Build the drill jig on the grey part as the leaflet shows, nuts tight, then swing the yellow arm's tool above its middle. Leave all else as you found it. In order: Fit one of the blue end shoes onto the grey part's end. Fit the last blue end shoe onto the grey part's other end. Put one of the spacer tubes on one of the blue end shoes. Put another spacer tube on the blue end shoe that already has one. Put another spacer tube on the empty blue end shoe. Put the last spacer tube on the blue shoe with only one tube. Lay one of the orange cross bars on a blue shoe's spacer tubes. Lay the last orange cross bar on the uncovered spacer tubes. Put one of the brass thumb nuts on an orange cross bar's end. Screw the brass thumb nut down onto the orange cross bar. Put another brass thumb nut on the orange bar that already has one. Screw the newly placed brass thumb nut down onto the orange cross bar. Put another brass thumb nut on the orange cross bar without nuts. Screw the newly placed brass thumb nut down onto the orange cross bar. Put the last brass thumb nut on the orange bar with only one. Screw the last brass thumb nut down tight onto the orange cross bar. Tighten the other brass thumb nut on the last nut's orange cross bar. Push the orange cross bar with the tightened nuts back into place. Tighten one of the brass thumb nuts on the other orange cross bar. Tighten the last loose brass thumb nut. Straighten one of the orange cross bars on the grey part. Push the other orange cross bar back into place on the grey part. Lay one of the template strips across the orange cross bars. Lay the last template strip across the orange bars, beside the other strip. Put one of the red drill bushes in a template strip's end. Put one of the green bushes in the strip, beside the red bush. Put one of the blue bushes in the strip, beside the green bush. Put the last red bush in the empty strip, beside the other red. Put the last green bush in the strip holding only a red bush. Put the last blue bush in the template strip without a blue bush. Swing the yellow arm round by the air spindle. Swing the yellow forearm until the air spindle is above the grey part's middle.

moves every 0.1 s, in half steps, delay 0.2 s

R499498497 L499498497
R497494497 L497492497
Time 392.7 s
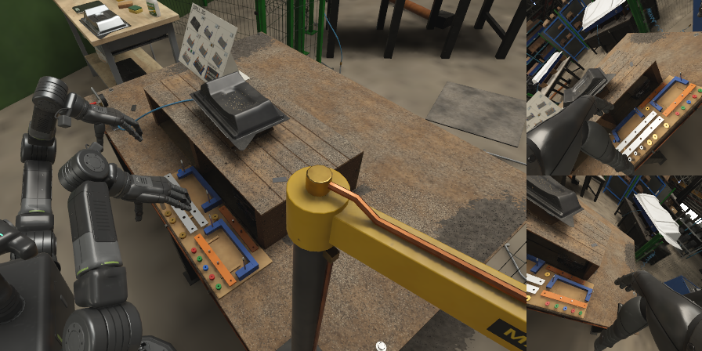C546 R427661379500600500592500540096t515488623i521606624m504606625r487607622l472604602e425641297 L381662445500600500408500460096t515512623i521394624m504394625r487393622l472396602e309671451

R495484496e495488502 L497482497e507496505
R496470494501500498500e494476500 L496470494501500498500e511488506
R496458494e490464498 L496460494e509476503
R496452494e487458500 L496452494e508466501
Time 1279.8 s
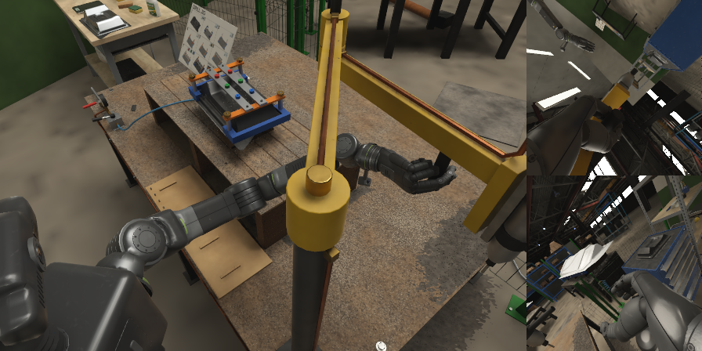C546 R580631223540529587591500458056t515511624i521582625m504582625r488583622l472585610e465642173 L587631377597474496504500600000t516457622i524446625m506451624r490457556l478458551e474677401

L429498587500492500500
L425498585500492500500
L426498583500492500500
L425498581500490500500
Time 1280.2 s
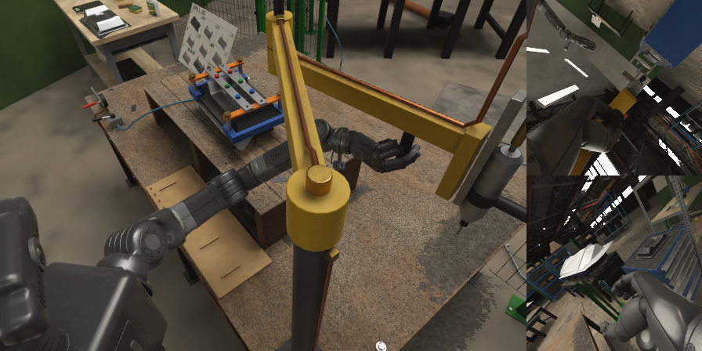C546 R580631224540529587591500458056t515511624i521582625m504582625r488583622l472585610e465642173 L573632394597474501499500600000t516457622i524447624m506451624r490456556l478458551e460678409

L423498580499488502500e430506523
L422496578499488502500e436508517
L423496576500486500500e443516509
L423498576500484500500t500495499m499503499e448522502
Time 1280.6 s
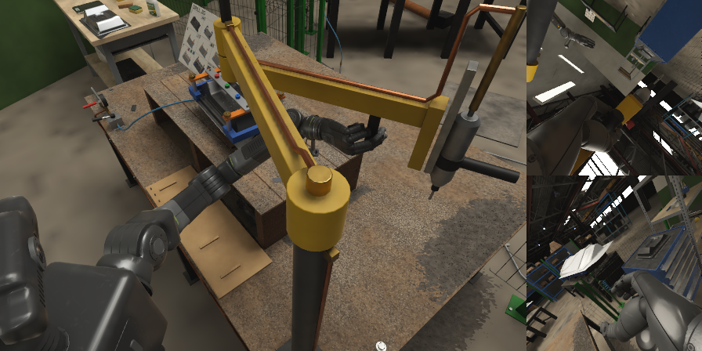C546 R580631224540529587591500458056t515511624i521582625m504582625r488583622l472585610e465642173 L559632411596474509491500600000t516457622i524446624m506451624r490457556l478458551e446680414

L422498578500482500500t500494498m499504498
L423498576500480500500t500493498
L422496578500476500500t500496499i499503500m500503499
L423498576499476502500t500495498i499504499e456516497
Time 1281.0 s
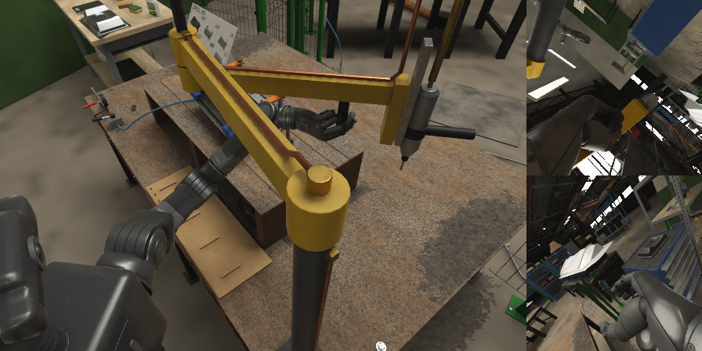C546 R580631224540529587591500458056t515511624i521582625m504582625r488583622l472585610e465642173 L543632427594474521478500598000t516457623i524447624m506451624r490457556l478458551e437685413

L423498576499474502500t500496499i499504499e457514495
L421496575500474500500e462514494
L421496575500472500500t500495498e464514493
L421496575500470500500i499505498m500503498e464512493
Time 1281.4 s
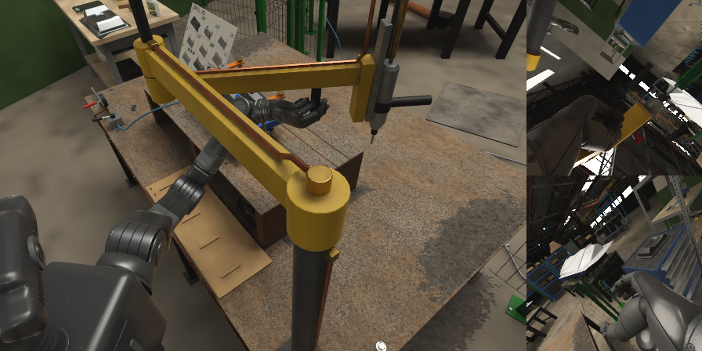C546 R579631224540530587591500458056t515511624i521582625m504582625r488583622l472585610e466642173 L528632443589474537461500592000t516458623i524446625m506451624r490457556l478458551e428689412

L421496573500470500500
L420498572500468500500
L418498572500468500500i499504499
L417498569499468502500t500494498
